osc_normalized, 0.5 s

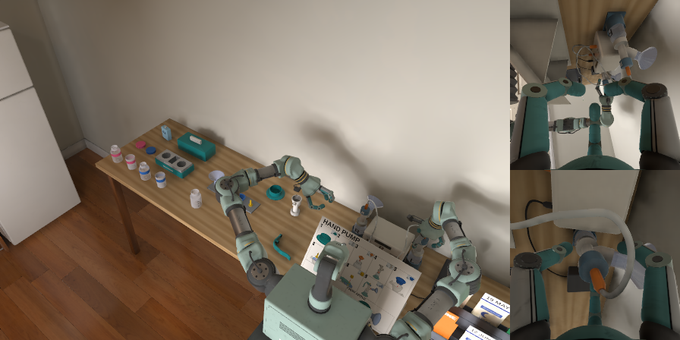R 677 -148 168, 18 11 -98, 92 -37 13, 75, tips 0 -46 146, 40 22 147, -40 23 146. L 531 237 265, 24 -72 -66, 87 46 -19, 31, tips 0 24 133, 20 -12 133, -20 -12 133. Base. Camera -574 -204 1468, 60 45 -67, 61 -79 1

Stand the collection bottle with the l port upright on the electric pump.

[-0.056, -0.061, 0.349, -0.001, 0.000, -0.352, -0.05, 0.000, 0.000, 0.000, 0.000, 0.000, 0.000, 0.000, 0.000, 0.000, 0.000, 0.000, 0.000, 0.000, 0.000, 0.000, 0.55, 0.000, 0.000, 0.000, 0.000, 0.000, 0.000, 0.000, 0.000, 0.000, 0.000, 0.000, 0.000]
